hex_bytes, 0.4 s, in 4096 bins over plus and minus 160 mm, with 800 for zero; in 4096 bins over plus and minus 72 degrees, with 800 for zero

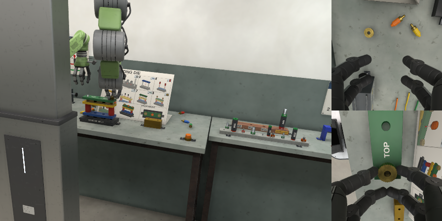R -245 348 1307, 0 100 0, 23 -1 97, 25, tips 18 -20 146, 18 22 147, -18 6 142, -18 -7 142. L -481 333 1542, 0 100 -1, -18 -1 -98, 48, tips 18 32 146, 18 -32 146, -18 -32 146, -18 33 146. Base. Camera 499, 2 30 96, 100 -7 0

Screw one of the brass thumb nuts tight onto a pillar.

7D683A750800800800B9C7FF7A98018008517FA80088581980078181992F5D5C298067FD73FAB78007DA8018008397FA8008348018007C87FB800800800
